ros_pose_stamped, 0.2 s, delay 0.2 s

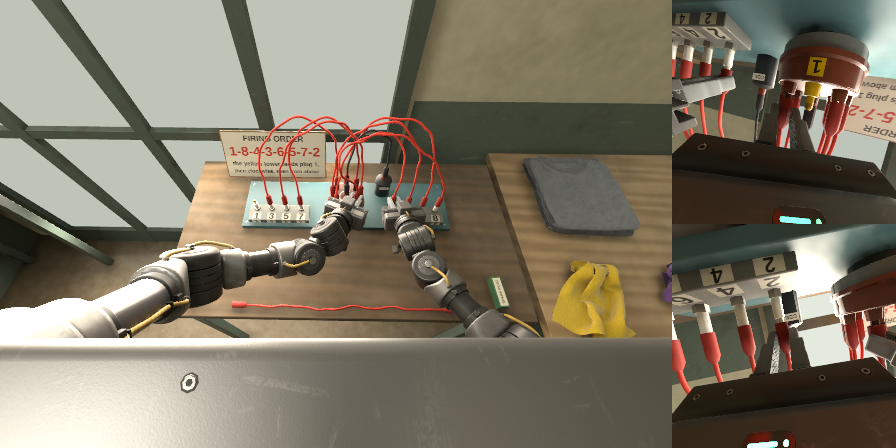R 611 -179 101, 90 10 -42, -11 99 0, 16. L 602 -60 129, 84 -36 -41, 40 92 0, 16. Base. Head 0 60. Camera 114 0 818, 50 0 -87, 0 -100 0
right_pose: {position: {x: 0.6107, y: -0.1793, z: 0.1008}, orientation: {x: -0.048, y: 0.841, z: 0.029, w: 0.538}}
right_gripper: {position: 0.0157}
left_pose: {position: {x: 0.6020, y: -0.0603, z: 0.1289}, orientation: {x: 0.170, y: 0.823, z: -0.109, w: 0.531}}
left_gripper: {position: 0.0157}
base: {forward: 0.0000, left: 0.0000, turn_left: 0.000}
head: {pan: -0.001, tilt: 1.048}

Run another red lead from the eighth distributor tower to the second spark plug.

right_pose: {position: {x: 0.6104, y: -0.1794, z: 0.0742}, orientation: {x: -0.049, y: 0.844, z: 0.028, w: 0.533}}
right_gripper: {position: 0.0000}
left_pose: {position: {x: 0.6026, y: -0.0602, z: 0.1015}, orientation: {x: 0.172, y: 0.827, z: -0.107, w: 0.525}}
left_gripper: {position: 0.0000}
base: {forward: 0.0001, left: 0.0000, turn_left: 0.000}
